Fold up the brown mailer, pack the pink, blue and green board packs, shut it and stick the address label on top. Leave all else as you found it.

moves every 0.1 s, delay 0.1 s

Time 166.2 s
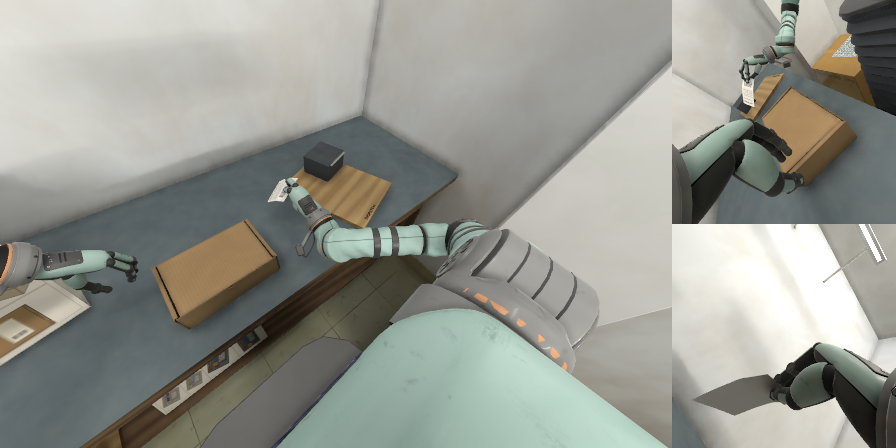C552 R475602356453536581464409520000t512533604i521538604m505545605e578599318 L402609295500600500425499434025t513480605i517442605m504442605e390584212

R465499457502502499500
R464499457502502500500t507522490i497492496
R465499458502503500500i500494497e456526472
R465499458502503499500i502496498e456521471
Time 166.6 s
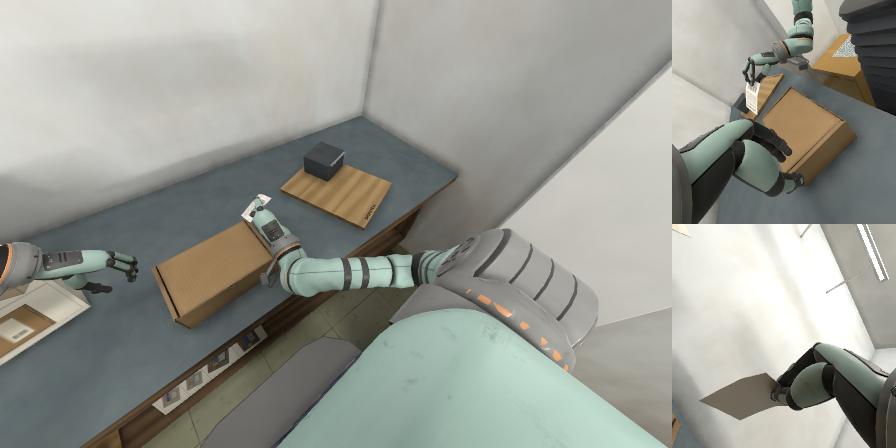C552 R459602338458534584464409519000t511533604i515539604m503544604e560615306 L402609295500600500425499434025t513480605i517442605m504442605e390584212

R465499458502503499500e456516468
R466501459501503500500i500489495e458511468 L501498499
R472507465501502500500t505519491i499485494
R480511475
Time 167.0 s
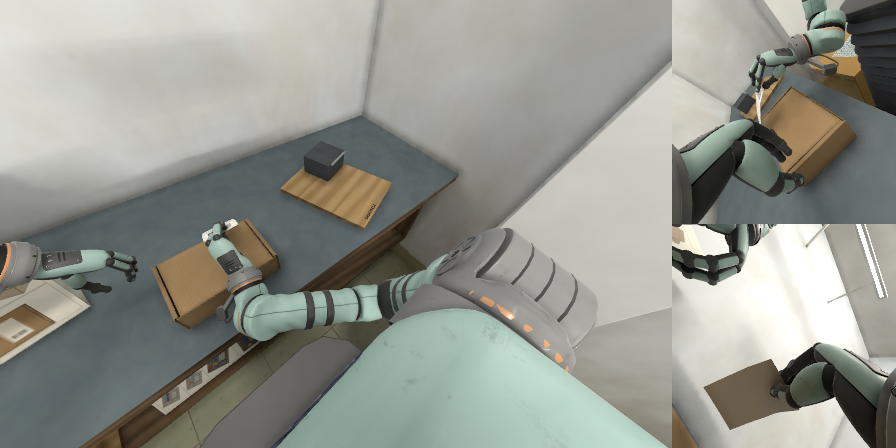C552 R443602320463532587464408518000t514536604i518544606m503543604e541622292 L402609295500600500425500434025t513480605i517442605m504442605e390584212

R490508487500500500500i501486494
hold
hold
Rt502518491m501497498
